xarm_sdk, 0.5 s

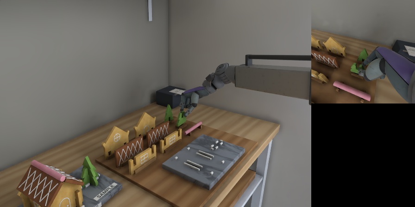R 824 -233 73, 1 54 -84, 100 -2 0, 0, tips 15 41 122, 16 60 122, 6 36 83, -9 30 73, -17 31 64. Base. Camera 297 599 506, 59 -72 -37, -78 -63 -2
arm.set_servo_cartesian([824.4, -233.5, 72.9, -179.9, -32.9, 88.6])
arm.set_gripper_position(0)
arm.move_thumb(15.2, 40.8, 122.0)
arm.move_index(16.0, 60.2, 121.9)
arm.move_middle(6.0, 35.6, 83.2)
arm.move_ring(-8.6, 29.9, 73.0)
arm.move_little(-16.9, 31.1, 64.1)
base.move(0.0, 0.0, 0.0)

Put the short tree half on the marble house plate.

arm.set_servo_cartesian([730.2, -197.3, 109.6, -179.9, -33.0, 88.5])
arm.set_gripper_position(4)
arm.move_thumb(16.0, 52.0, 118.1)
arm.move_index(16.9, 52.7, 120.1)
arm.move_middle(6.6, 34.0, 77.6)
arm.move_ring(-8.5, 28.1, 66.4)
arm.move_little(-16.2, 30.1, 58.6)
